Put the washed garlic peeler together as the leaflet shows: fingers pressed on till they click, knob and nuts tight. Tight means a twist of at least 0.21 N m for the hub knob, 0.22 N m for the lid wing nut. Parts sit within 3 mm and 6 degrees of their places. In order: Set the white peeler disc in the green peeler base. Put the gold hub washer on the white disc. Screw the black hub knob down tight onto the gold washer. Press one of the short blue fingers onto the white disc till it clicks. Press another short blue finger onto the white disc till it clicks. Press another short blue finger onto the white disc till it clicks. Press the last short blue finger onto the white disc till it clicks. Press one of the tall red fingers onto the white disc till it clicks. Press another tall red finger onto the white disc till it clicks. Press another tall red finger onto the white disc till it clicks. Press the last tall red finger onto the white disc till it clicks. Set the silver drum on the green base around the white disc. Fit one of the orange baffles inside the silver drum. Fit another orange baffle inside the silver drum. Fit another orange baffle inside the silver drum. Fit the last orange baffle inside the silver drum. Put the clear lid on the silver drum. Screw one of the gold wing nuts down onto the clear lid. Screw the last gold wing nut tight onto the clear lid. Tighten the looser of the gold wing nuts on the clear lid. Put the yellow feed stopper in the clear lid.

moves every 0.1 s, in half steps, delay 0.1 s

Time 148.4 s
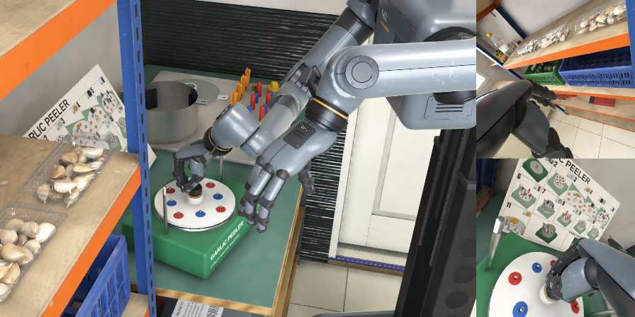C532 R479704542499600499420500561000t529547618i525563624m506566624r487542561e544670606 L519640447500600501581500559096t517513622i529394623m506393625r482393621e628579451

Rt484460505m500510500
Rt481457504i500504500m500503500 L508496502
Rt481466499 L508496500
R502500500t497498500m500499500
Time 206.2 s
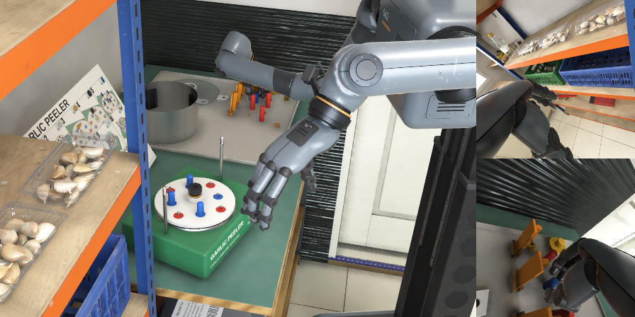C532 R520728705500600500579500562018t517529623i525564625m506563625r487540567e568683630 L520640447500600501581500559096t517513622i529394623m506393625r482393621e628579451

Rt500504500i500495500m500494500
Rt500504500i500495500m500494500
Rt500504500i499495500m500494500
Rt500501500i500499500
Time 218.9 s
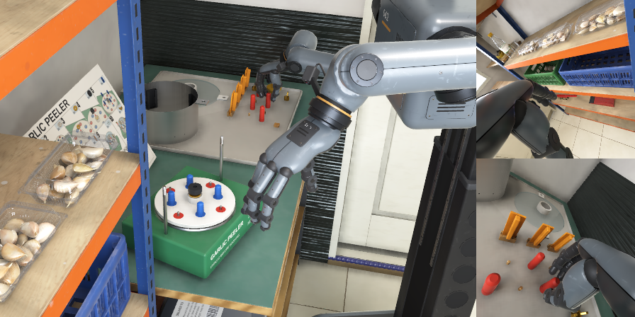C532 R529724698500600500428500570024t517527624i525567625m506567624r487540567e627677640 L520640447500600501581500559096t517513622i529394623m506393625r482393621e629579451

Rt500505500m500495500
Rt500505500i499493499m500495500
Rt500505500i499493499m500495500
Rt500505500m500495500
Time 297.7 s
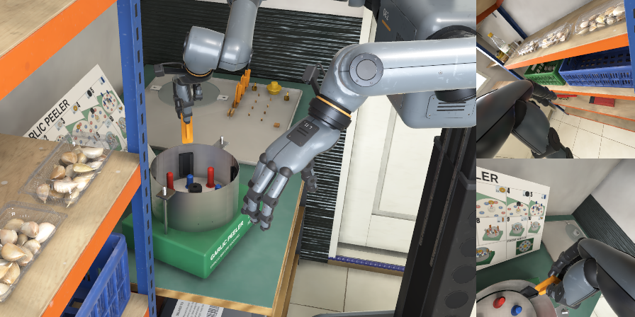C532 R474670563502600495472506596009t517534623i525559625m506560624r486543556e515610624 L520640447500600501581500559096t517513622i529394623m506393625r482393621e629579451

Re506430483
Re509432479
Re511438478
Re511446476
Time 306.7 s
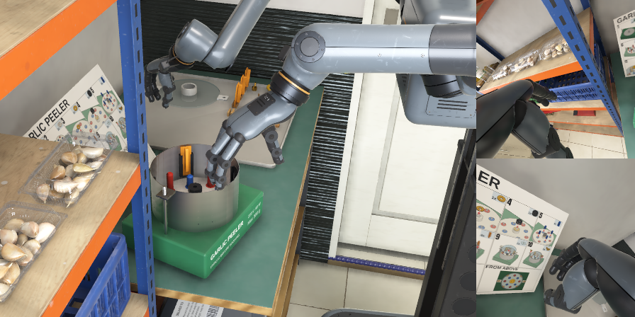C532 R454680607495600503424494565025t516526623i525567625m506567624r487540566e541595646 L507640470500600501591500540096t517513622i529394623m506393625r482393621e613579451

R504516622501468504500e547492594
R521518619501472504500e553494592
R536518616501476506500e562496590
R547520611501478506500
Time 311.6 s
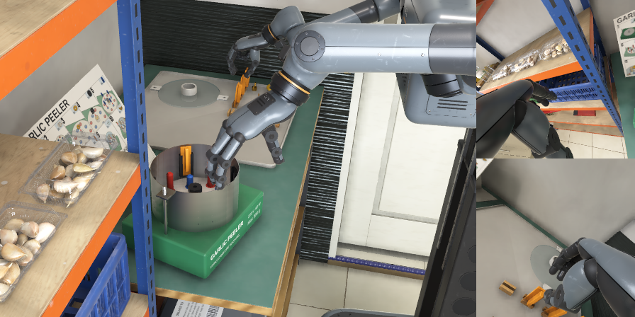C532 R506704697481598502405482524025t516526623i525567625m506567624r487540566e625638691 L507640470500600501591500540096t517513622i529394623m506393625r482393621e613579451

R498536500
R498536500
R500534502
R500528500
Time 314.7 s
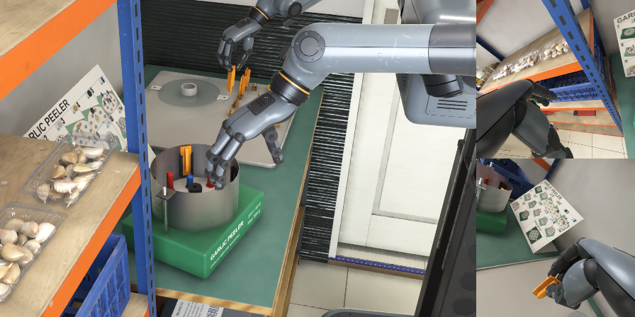C532 R500679653488599491415485449009t517534623i525559624m506559624r487542557e608611695 L507640470500600501591500540096t517513622i529394623m506393625r482393621e613579451

R483440394501446496500
R483442394500444498500
R481446393500444498500
R481448391501444496500
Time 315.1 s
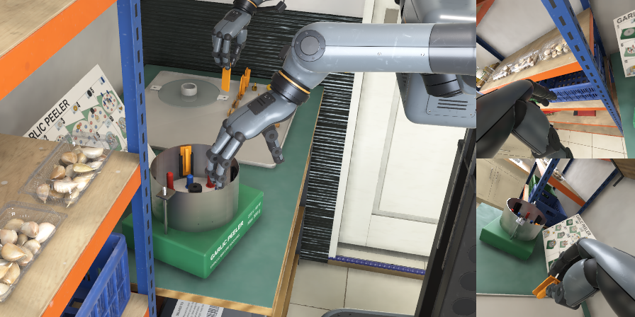C532 R497668633494599488439487422009t517534623i525559624m506559624r487542557e597620694 L507640470500600500591500540096t517513622i529394623m506393625r482393621e613579451

R483450392503446497500
R485452394502448498500
R487460409502454500500
R490470432502464500500
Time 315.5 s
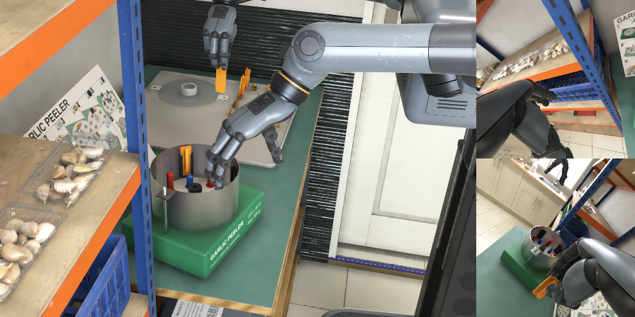C532 R493657607501599489479490403009t517534623i525559624m506559624r487542557e569629682 L506640470500600500591500541096t517513622i529394623m506393625r482393621e613579451

R495482460500480500500e459494472
R498492483498492500500
hold
hold
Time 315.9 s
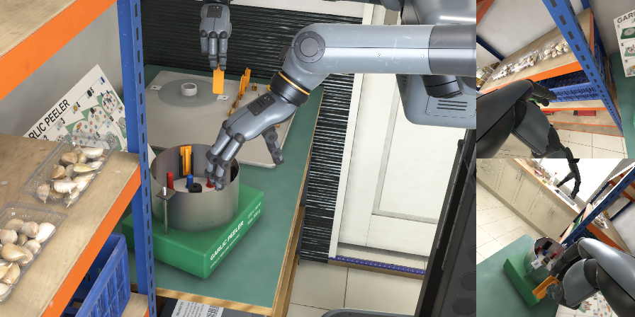C532 R492655601502599490489490401009t517534623i525559624m506559624r487542557e564628678 L507640470500600501591500540096t517513622i529394623m506393625r482393621e613579451

R502500502
B501500504
B502500518
R498500498 L500500498 B504500537
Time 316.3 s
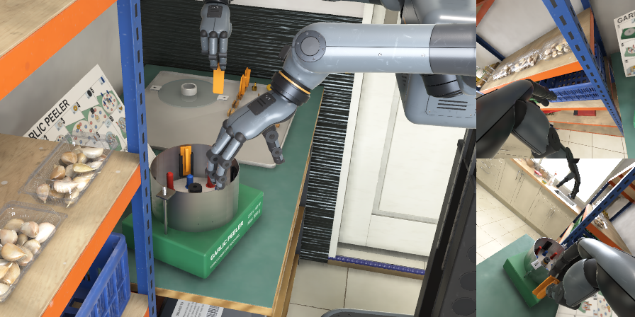C532 R492655601502599489489490401009t517534623i525559624m506559624r487542557e564628678 L507640469500600501591500541096t517513622i529394623m506393625r482393621e613579451

B506500553
L501502494 B508500561
R499498494502500500500 L501502494 B508500563
B507500557
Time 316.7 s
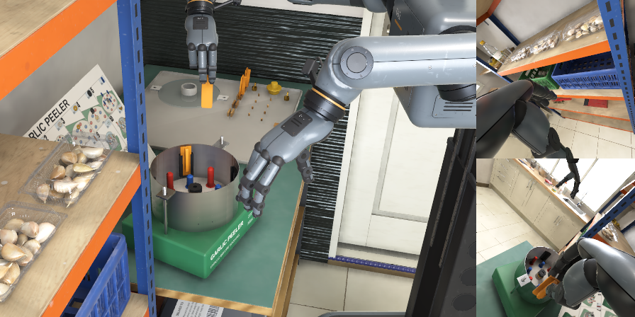C532 R484655576504599490507490401009t517534623i525559624m506559624r487542557e540628664 L523640449500600501582500557096t517513622i529394623m506393625r482393621e632579451

R502500502 B505500545
B503500527
R501500506 L501498506 B502500510
R501500506 L497498505
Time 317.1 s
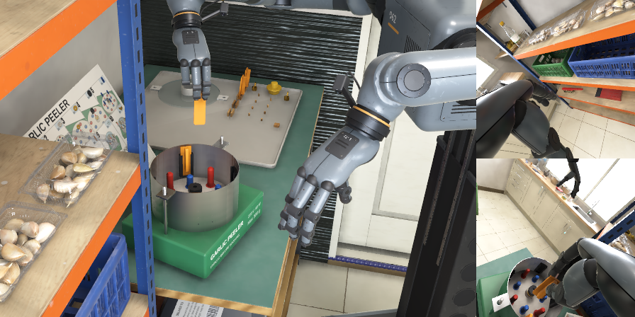C532 R483655562505599491517490402009t517534623i525559624m506559624r487542557e530628656 L534640440500600501576500565096t517513622i529394623m506393625r482393621e641579452

hold
hold
hold
hold
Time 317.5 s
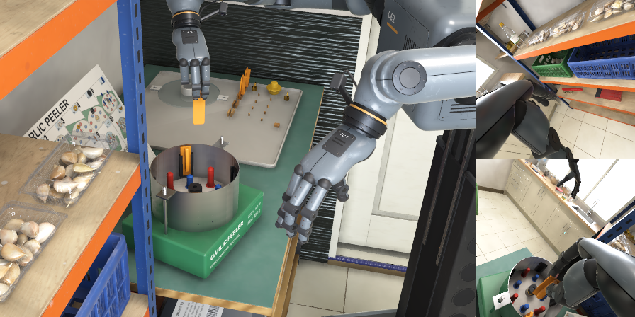C532 R482655564505599491516490402009t517534623i525559624m506559624r487542557e530628657 L532640440500600501577500564096t517513622i529394623m506393625r482393621e640579452

L502500500
hold
hold
hold
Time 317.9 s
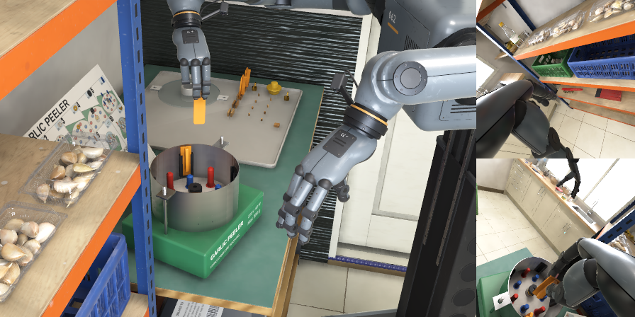C532 R483655564505599491516490402009t517534623i525559624m506559624r487542557e530628657 L533640441500600501577500564096t517513622i529394623m506393625r482393621e640579452

R505490497500480500500
R510480492500458500500
R511472488500442500500
R511470486500432500500
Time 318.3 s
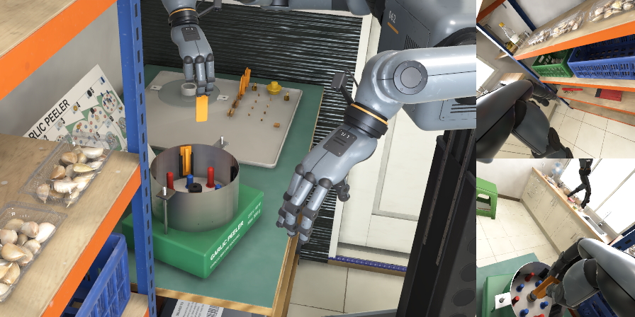C532 R484651562507599492542490410009t517534623i525559624m506559624r487542557e525627649 L533640441500600500577500564096t517513622i529394623m506393625r482393621e640579452

R514470485500428500500
R518472484502428500500e464470422
R520476484502428500500e470454430
R522482482502426500500e474438431
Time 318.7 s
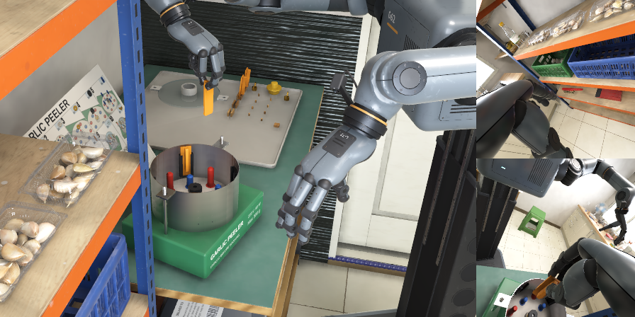C532 R488645559510599497583490445009t517534623i525559624m506559624r487542557e518621634 L533640440500600500577500564096t517513622i529394623m506393625r482393621e640579452

R523494480502426498500e482436434
R525506481502428498500e487440438 Le500502500
R530534476500430500500e493448441
R535560473500434500500i498481492r500501499e498462444
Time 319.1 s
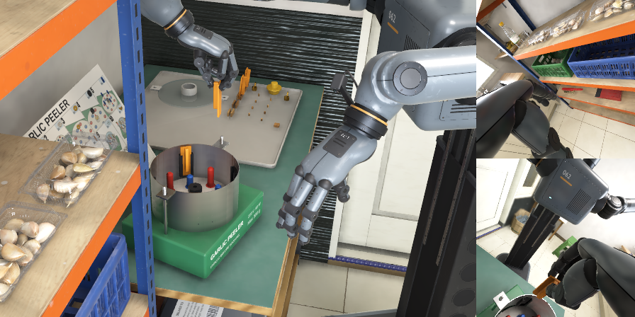C532 R493646555510599502599490491009t517534623i525559624m506559624r487542557e515611623 L533640440500600501577500564096t517513622i529394623m506393625r482393621e640579452

R535582473500448500500e499478449
R530592476500466500500e500500461
R522578484500482502500e497516475
R514554491500490502500
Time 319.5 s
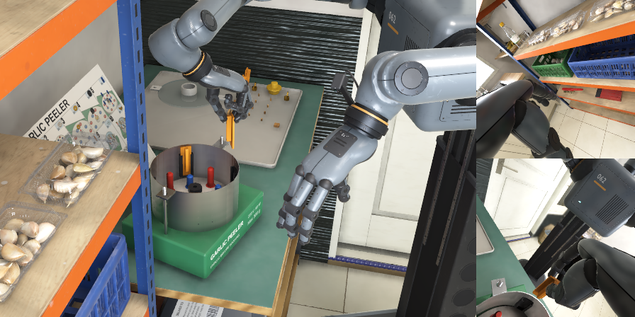C532 R500664550509599506596489525009t517534623i525559624m506559624r486543556e515606612 L533640440500600501577500564096t517513622i529394623m506393625r482393621e640580452

R507528495
R504510499
R502502500
hold
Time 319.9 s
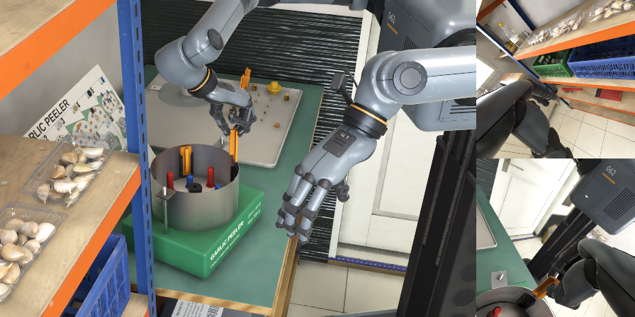C532 R501670549508599506596490528009t517534623i525559624m506559624r486543556e515609610 L533640441500600501577500564096t517513622i529394623m506393625r482393621e640580452

hold
R499502504500498500500
R499508506502498500500
R501522504
R502534500
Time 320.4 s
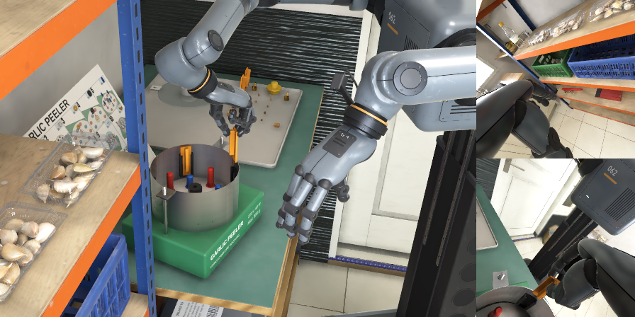C532 R501670549508599507595490529009t517534623i525559624m506559624r486543556e515610611 L533640440500600501577500564096t517513622i529394623m506393625r482393621e640580452

R502530500
R502522500
R500518500
R500514500
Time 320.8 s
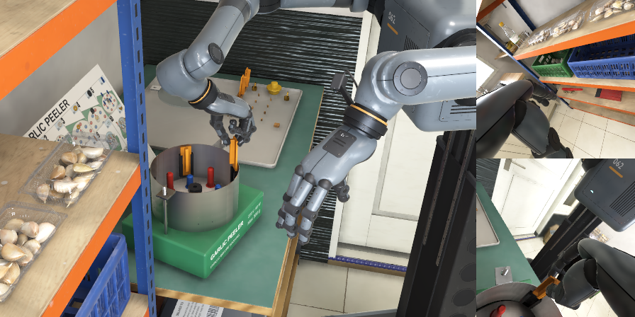C532 R501677550508599507595490529009t517534623i525559624m506559624r486543556e515613610 L533640440500600501577500564096t517513622i529394623m506393625r482393621e640580452

R502508500
hold
hold
hold
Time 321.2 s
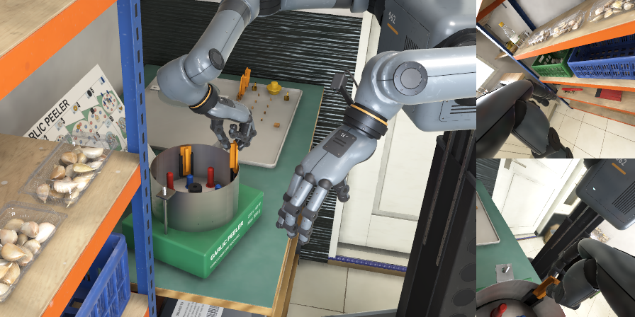C532 R501679550508599507595490529009t517534623i525559624m506559624r486543556e515614610 L533640440500600501577500564096t517513622i529394623m506393625r482393621e640580452

R500518500
R500536500e502512492
R500542500
R500536500
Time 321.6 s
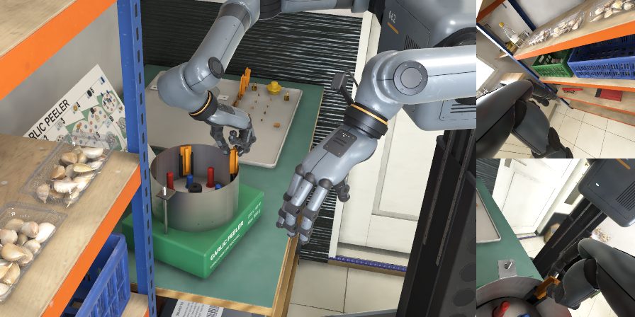C532 R501684550508599507595490529009t517534623i525559624m506559624r486543556e515616609 L533640440500600500577500564096t517513622i529394623m506393625r482393621e640579452

R502524500
hold
hold
hold
Rt503524490i499486494m500488494
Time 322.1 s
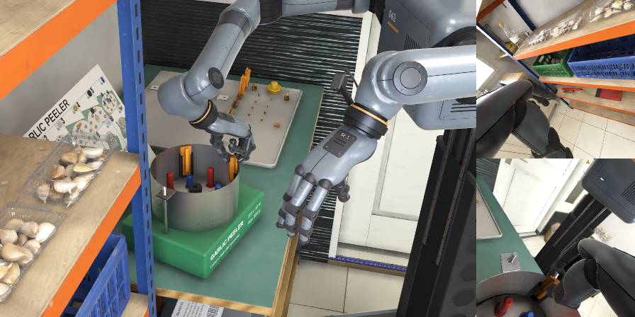C532 R501688550508599507595490529008t517534623i525559624m506558624r486543556e516618608 L533640441500600501577500564096t517513622i529394623m506393625r482393621e640579452

R500500500t501509497i500495498m500496498
Rt500499500i500501500m500501500
Ri500502500
Rt500499500i500502500m500502500
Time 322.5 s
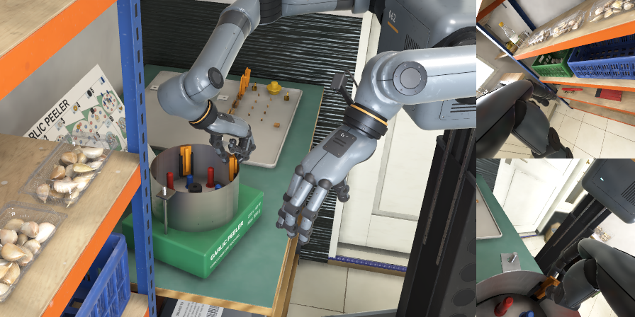C532 R501688550508599507595490529012t516531623i525560624m506559624r486543556e516618608 L533640440500600501577500564096t517513622i529394623m506393625r482393621e640579452

Rt500499499i500502500m500503500
Rt500496499i501505500m500507500r500499502
Rt500495500i501506500m500508501r500499505
Rt500497501r500499505
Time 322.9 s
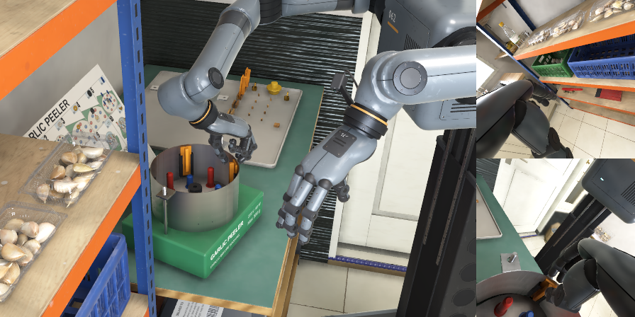C532 R501688550508599507595490529019t516528622i525564624m506564624r487542557e516618608 L533640440500600501577500564096t517513622i529394623m506393625r482393621e640579452

Rm500502501r500499505
Rr500499505
R500498500r500499505
R500494502
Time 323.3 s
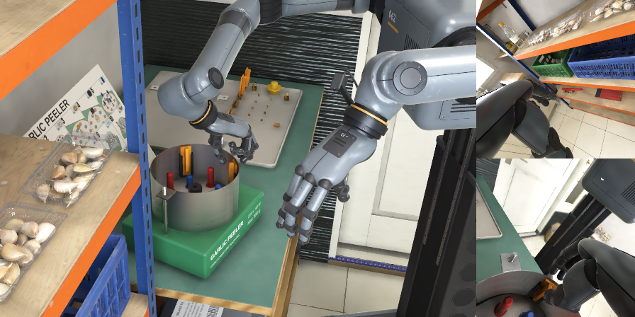C532 R501688550508599507595490529025t516526624i525567624m506568625r487541564e516618608 L533640440500600501577500564096t517513622i529394623m506393625r482393621e640579452

R501472506500504500500
R502450521500512500500
R503450560500538500500e498462592
R505464599498564498500
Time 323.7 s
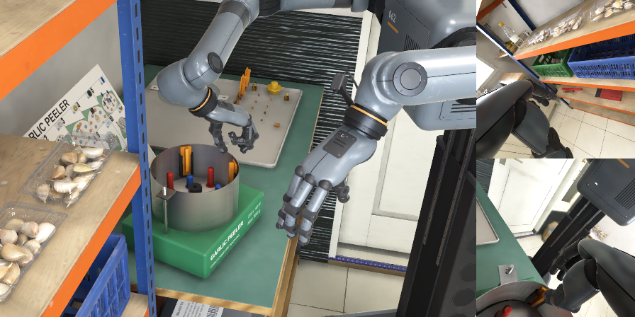C532 R502680555508599506598491515025t516526624i525567624m506568625r487540566e515613619 L533640440500600501577500564096t517513622i529394623m506393625r482393621e640579452

R504478620499576496500
R505490626499578496500e555476660
R507500625497578497500e575474652
R508506621497578497500e593470637
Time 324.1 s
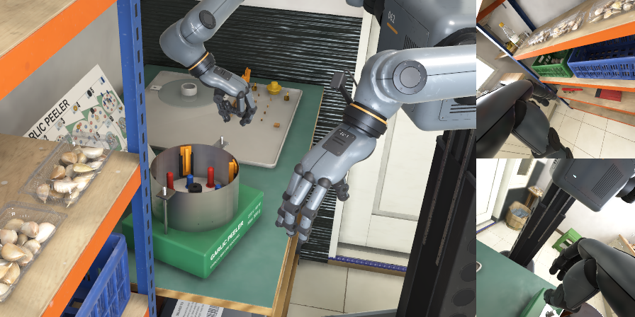C532 R502677578511599500593489466025t516526624i525567624m506568625r487540566e522609646 L532640441500600501577500564096t517513622i529394623m506393625r482393621e640580452

R509510617498578498500
R509510619498578498500
R508512621498578498500
R506512620498578500500
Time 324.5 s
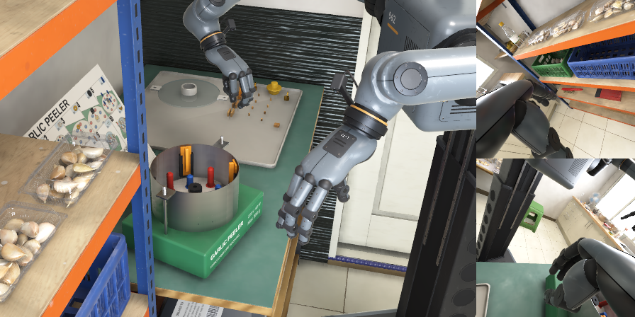C532 R504679604509599491557487419025t516526624i525567624m506568625r487540566e544602673 L533640440500600501577500564096t517513622i529394623m506393625r482393621e640580452

R506514620498578500500
R509514619498576500500
R509516617498576502500
R507520616498578502500
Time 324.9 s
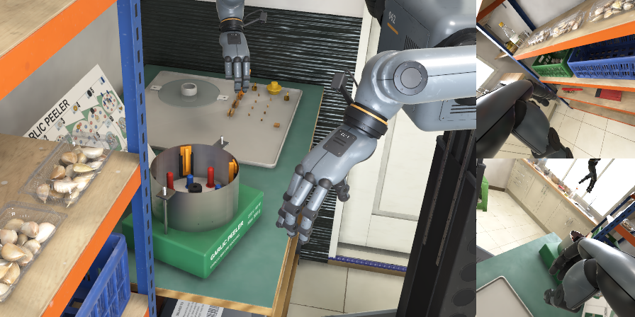C532 R506682631502599486502486401025t516526624i525567624m506568625r487540566e569594683 L533640441500600501577500564096t517513622i529394623m506393625r482393621e640580452

R509522619498576502500
R507524618500576502500e562478497
R507524618500578502500e564494500
R507524616500578502500e563508502
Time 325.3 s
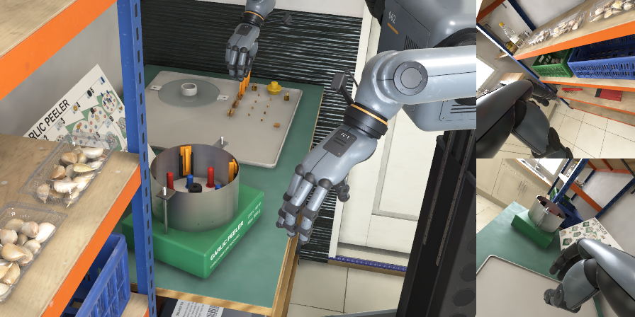C532 R507687657492599486446484418025t516526624i525567624m506568625r487540566e586587683 L533640441500600501577500564096t517513622i529394623m506393625r482393621e640580452

R509528615500576502500e557514500
R507530614502576502500e545516500
R507530616502578502500e537516500
R506530614502578502500e522514501
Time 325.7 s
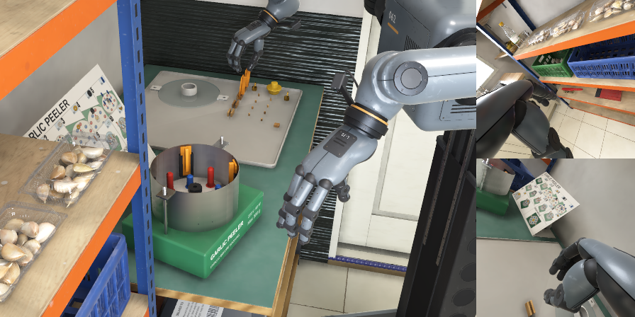C532 R509694687484598494406483470025t516526624i525567624m506568625r487540566e600590683 L533640441500600501577500564096t517513622i529394623m506393625r482393621e640579452

R506530614502576502500e498504502
R503530607503570503500e469494503
R502532576504550501500e456496505
R497532540502528500500e460502505
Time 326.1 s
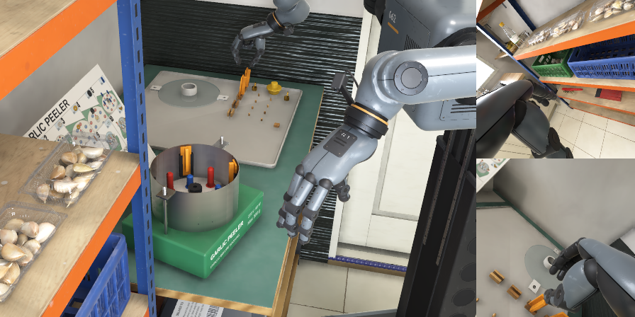C532 R510700708482598503403482515025t516526624i525567624m506568625r487540566e598591684 L533640441500600501577500564096t517513622i529394623m506393625r482393621e640579452

R497524514502512500500e472506504
R496510501e483504502
Re494500501
hold
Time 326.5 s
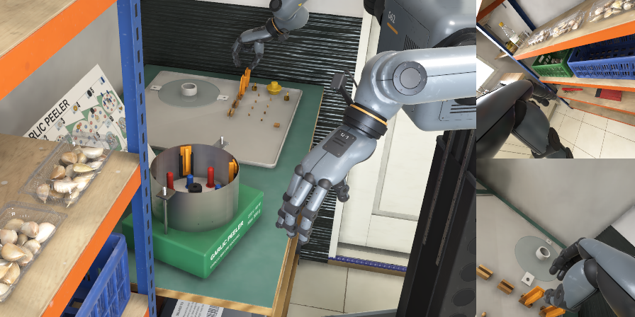C532 R510704711482598505405481524025t516526624i525567624m506568625r487540566e592591685 L533640441500600501577500564096t517513622i529394623m506393625r482393621e640579452

hold
hold
hold
hold
R500500498
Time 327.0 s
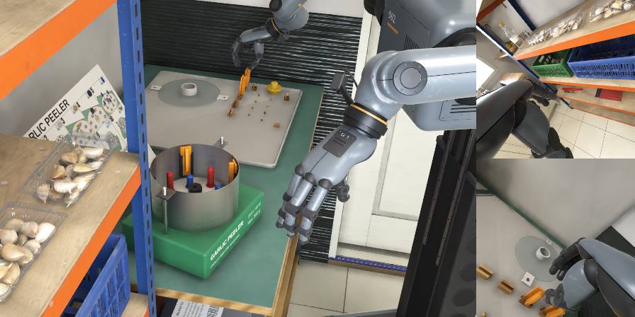C532 R510704711482598505405481523025t516526624i525567624m506568625r487540566e592591685 L533640441500600501577500564096t517513622i529394623m506393625r482393621e640579452

hold
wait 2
R500516500500502502500e491506502
R500532500498502502500e476514505
R498538500e464514504
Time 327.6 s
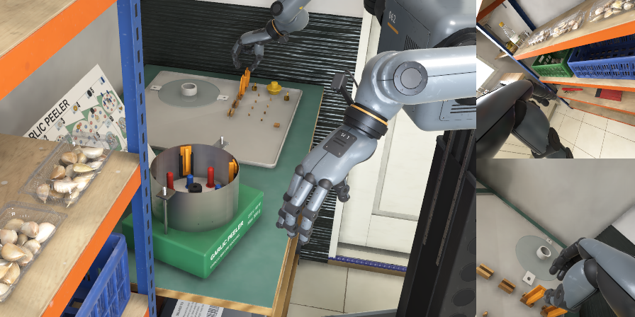C532 R510706711481598505405481524025t516526624i525567624m506568625r487540566e591592685 L533640440500600501577500564096t517513622i529394623m506393625r482393621e640579452

R500538502e456510503
R500534500e453508500
R500528500
R502516500
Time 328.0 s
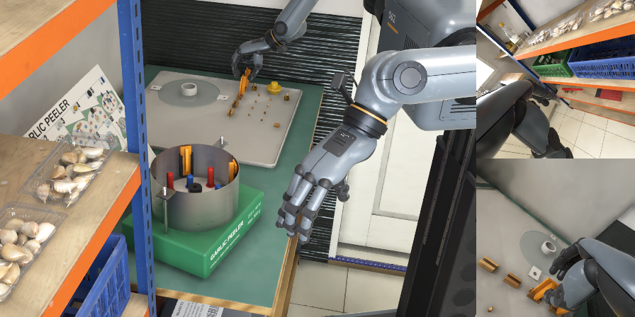C532 R509715711481598504405481524025t516526624i525567624m506568625r487540566e580595685 L533640441500600501577500564096t517513622i529394623m506393625r482393621e640579452

hold
hold
R502500498
hold
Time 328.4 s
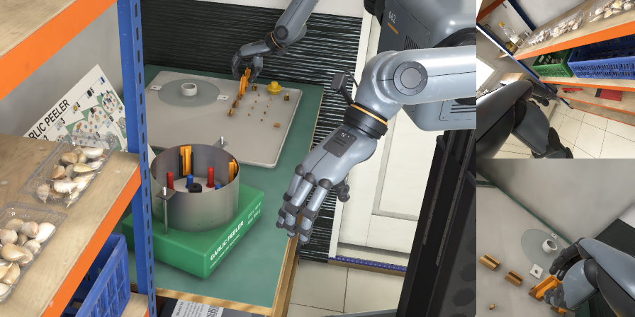C532 R509715711481598504405481524025t516526624i525567624m506568625r487540566e579595685 L533640441500600501577500564096t517513622i529394623m506393625r482393621e640579452

Rt500503500i500499500m500496500
Rt500505500i500496500m500494500
Rm500494499
R500500500t500505500i500496500m500494499
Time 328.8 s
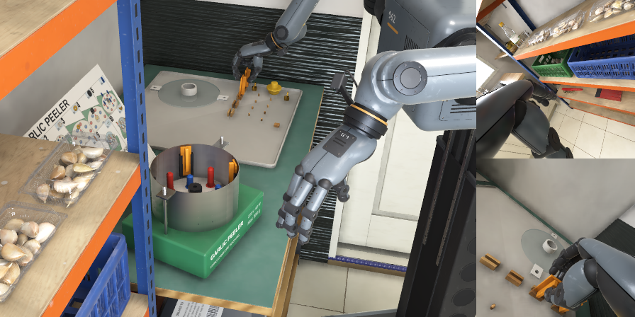C532 R510715711481598504405481524017t516530624i525564624m506562625r487540566e579595685 L533640441500600501577500564096t517513622i529394623m506393625r482393621e640579452

Rt500504500i500496500m500495500
Rt500502500i500496500m500501500
Rt501499500i500496501m500501500
Rt501507498i500498499m500495498
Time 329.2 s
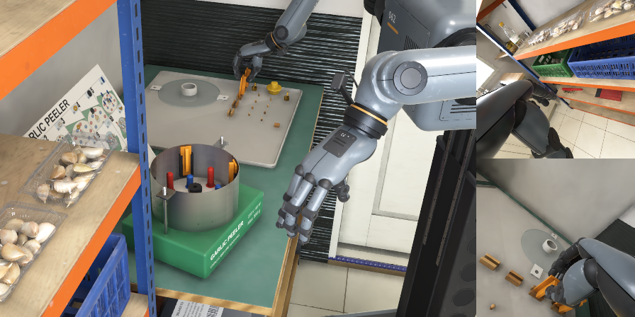C532 R509715711481598504405481524013t516532624i525561625m506562625r487540566e579595685 L533640440500600501577500564096t517513622i529394623m506393625r482393621e640579452

Rt502521493i499492497m500488496r500500498
Rt504532486i499486493m500484492r500500497
R500496500t505535483i499484493m500482491r500500497
R500474500t505534484i499484493r500500497
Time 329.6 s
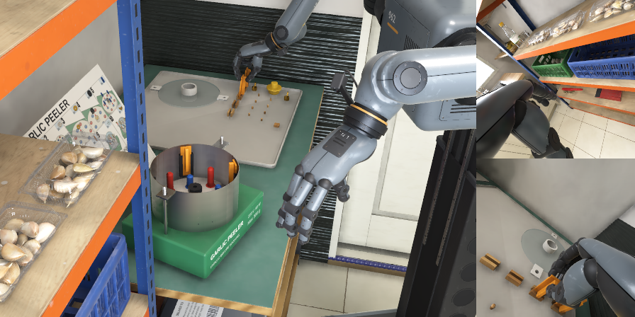C532 R510715711481598504405481524009t516535623i525560624m506560625r487541564e580595685 L533640441500600501577500564096t517513622i529394623m506393625r482393621e640579452

R497444503500498500500t505533484r500500497
R494414509500492500500r500500497
R489392514500484498500r500500497
R486382517498480498500
